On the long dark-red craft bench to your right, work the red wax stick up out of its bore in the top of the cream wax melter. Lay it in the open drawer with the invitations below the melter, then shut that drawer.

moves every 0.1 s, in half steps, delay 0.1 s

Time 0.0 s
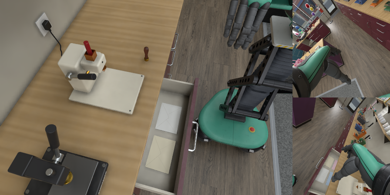C560 R553578347500600500475500403096t515488623i521606624m504606625r487607622l472604602e542579438 L631573277500600500524500597096t515512623i521394624m504394625r487393622l472396602e713559325

hold
R492504503501500503500t500506501i500494501m500494500r500494500l500496502
R479508505504500511500t500511501i500489501m500488500r500488500l500491504
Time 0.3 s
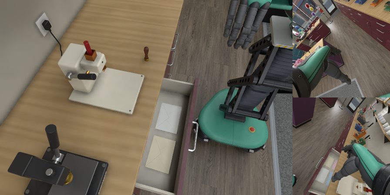C560 R552579347500600500475500403096t515488623i521605624m504606625r487606622l472604602e542579438 L631573277500600500524500597096t515512623i521394624m504394625r487393622l472396602e713559325

R462516508506502519500t500511501i500488501m500488500r500488500
R448524510509502527500t500512500i500488500m500488500r500488500
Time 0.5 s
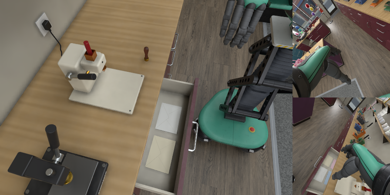C560 R550580348495600501475500403086t515496624i521597626m504598625r488598622l472598605e543578439 L631574277500600500524500597096t515512623i521394624m504394625r487393622l472396602e712559325

R435532514511502532500t500512500i500489500m500488500r500488500l501494503
R427534517511502537500t500512500i500489500m500488500r500488500l501490503
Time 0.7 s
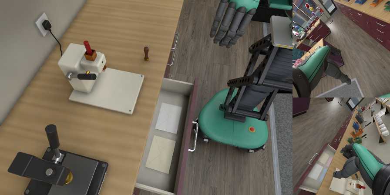C560 R544582349486599505474501403072t515503624i521590626m504591625r488591622l472595606e543577441 L631574277500600500524500597096t515512623i521394624m504394625r487393622l472396602e712559325

R424536518512502538500t500507500i500495500r500493500l501490503
R424536518512502538500t500511500i500496500m500498500r500495500l500491501
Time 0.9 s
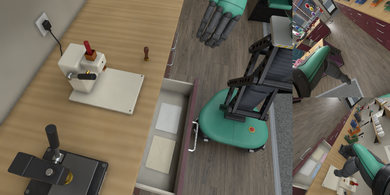C560 R535586351473596509473501404058t515510624i521583626m504583625r488583622l473588609e545574445 L631574277500600500524500597096t515512623i521394624m504394625r487393622l472396602e712559325

R423538515512502538500t500501500m500498500r500498500l500498500
R423538515512502539500t500503500i500496500m500496500r500497500l500497500
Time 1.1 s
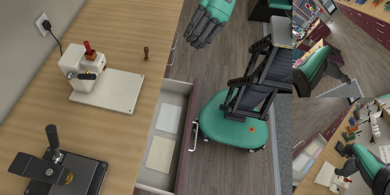C560 R527589353461591514472502404052t515515624i521582626m504582625r488581622l473583610e547572448 L631573277500600500524500597096t515512623i521394624m504394625r487393622l472396602e713559325

R423538515512502539500t501510498i500493499m500495499l500497500
R424538518512504539500t502524495i500487498m500492498r500498500
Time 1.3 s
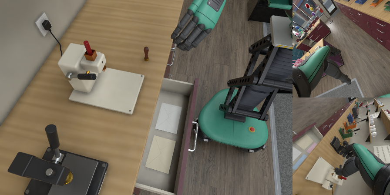C560 R519593354449584518471503404049t515515624i521579626m504579625r488580622l473583609e549570450 L631574277500600500524500597096t515512623i521394624m504394625r487393622l472396602e713559325

R422540517512504539500t500503500i500497500m500498500
R422540517512502538500t499491502i500504501m500501501
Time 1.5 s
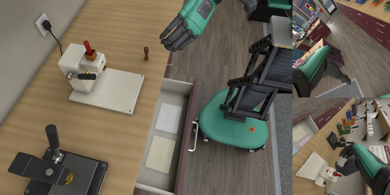C560 R511596356439576522469503405028t516529622i521571624m504575624r488579622l473580609e550568452 L631574277500600500524500597096t515512623i521394624m504394625r487393622l472396602e712559325

R422540517512502538500m500503501
R422540517512502539500
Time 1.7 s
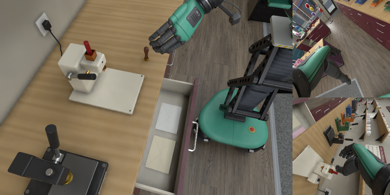C560 R502600358430567526468503405040t515520624i521576625m504576625r488578622l473580609e551566452 L631573277500600500524500597096t515512623i521394624m504394625r487393622l472396602e712559325

R422542517512502539500
R420542516512502538500
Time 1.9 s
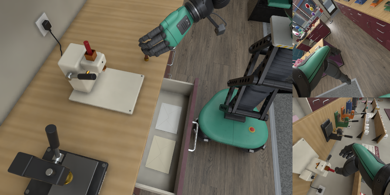C560 R494604360422555529467503406046t515517625i521577626m504577625r488578622l473580609e551565452 L631574277500600500524500597096t515512623i521394624m504394625r487393622l472396602e713559325

R418542517512502538500
R414542520512502539500
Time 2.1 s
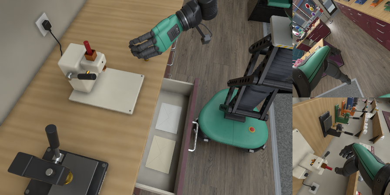C560 R486607362416543532465503406046t515516625i521578626m504577625r488578622l473580609e550566450 L631573277500600500524500597096t515512623i521394624m504394625r487393622l472396602e713559325

R410542524512502539500
R402540529512502538500
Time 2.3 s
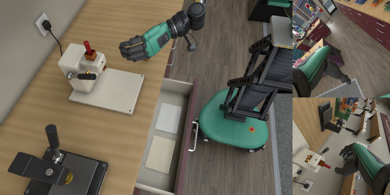C560 R477611364411530535464502407046t515516625i521578626m504577625r488578622l473580609e548567448 L631574277500600500524500597096t515512623i521394624m504394625r487393622l472396602e713559325

R402536536512502535500
R404530539510502530500
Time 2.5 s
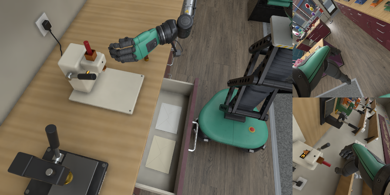C560 R467614367408517536463502407046t515516625i521578626m504577625r488578622l473580609e546570446 L631574277500600500524500597096t515512623i521394624m504394625r487393622l472396602e713559325

R418522535506502523500
R435516528504500518500
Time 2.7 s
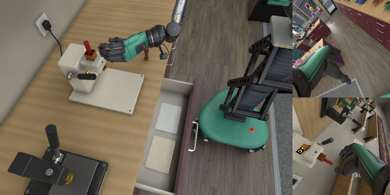C560 R457616371408507538462501407046t515516625i521578626m504577625r488578622l473580609e545573444 L631574277500600500524500597096t515512623i521394624m504394625r487393622l472396602e713559325

R460510518502500510500
R482504509500500504500
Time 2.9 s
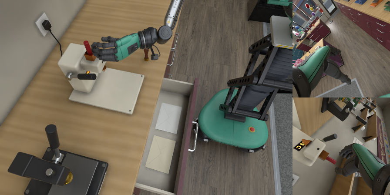C560 R451618373407501538462501407046t515516625i521578626m504577625r488578622l473580609e544575442 L631574277500600500524500597096t515512623i521394624m504394625r487393622l472396602e713559325

hold
hold
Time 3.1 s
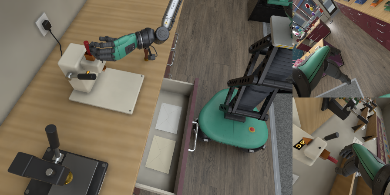C560 R450618374407500538462500407046t515516625i521578626m504577625r488578622l473580609e544576441 L631574277500600500524500597096t515512623i521394624m504394625r487393622l472396602e713559325

hold
hold
R488506501t500506500i500496500m500497500r500496500l500498500
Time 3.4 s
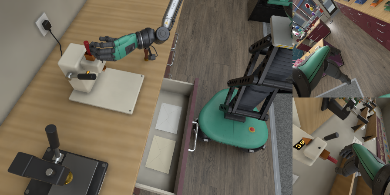C560 R450618374407500538462500407046t515516625i521578626m504577625r488578622l473580609e544576441 L631574277500600500524500597096t515512623i521394624m504394625r487393622l472396602e713559325

R477512502t500507500i500494500m500495500r500495500l500496500
R466518505t500507500i500494500r500495500
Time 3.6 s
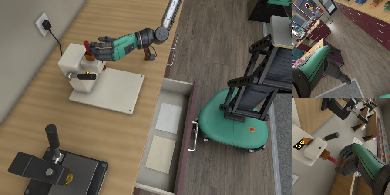C560 R449619374407500538462500407042t515519625i521576626m504576625r488576622l473579609e543576441 L631573277500600500524500597096t515512623i521394624m504394625r487393622l472396602e712559325

R464516509t500506500i500494500m500495500r500495500l500496500
R468512511t500505500i500494500m500495500r500495500l500496500
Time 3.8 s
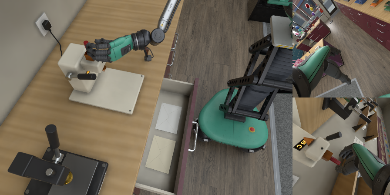C560 R445621375407500538462500407034t515523625i521572626m504573625r488573622l473577609e543578440 L631574277500600500524500597096t515512623i521394624m504394625r487393622l472396602e712559325

R478506509t500505500i500494500m500495500r500495500l500496500
R488500505t500505499i500494499m500495500r500495500l500496500
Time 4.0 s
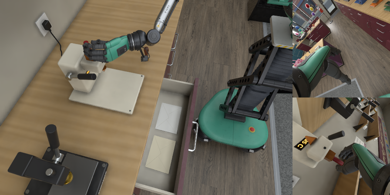C560 R442622376407500538462500407027t515526625i521568626m504570625r488570622l473574609e542580439 L631574277500600500524500597096t515512623i521394624m504394625r487393622l472396602e712559325

Rt500505499i500494499m500495500r500495500l500496500
Rt500505500i500495500m500495500r500495500l500495500
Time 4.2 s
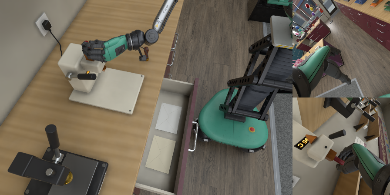C560 R441622376407500538462500407021t515529624i521564625m504567625r488567622l472572609e542580438 L631574277500600500524500597096t515512623i521394624m504394625r487393622l472396602e712559325

R500500500t500503500m500495500r500495500l500495500
Rt500498500i500501500m500495500r500495500l500495500
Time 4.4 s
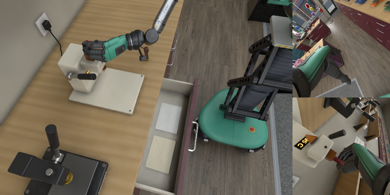C560 R441622376407500538462500407016t515531625i521562625m504563625r488564622l472569609e542580438 L631574277500600500524500597096t515512623i521394624m504394625r487393622l472396602e712559325

Rm500495500r500494500l500494500
Rt500501500i500498500m500501500r500494500l500493500
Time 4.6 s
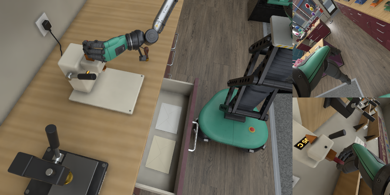C560 R441622376407500538462500407016t515530624i521562625m504561625r488561622l472565610e542580438 L631574277500600500524500597096t515512623i521394624m504394625r487393622l472396602e713559325

Rt501512497i500493499m500498499l500493500
Rt502523492i499487496m500495497
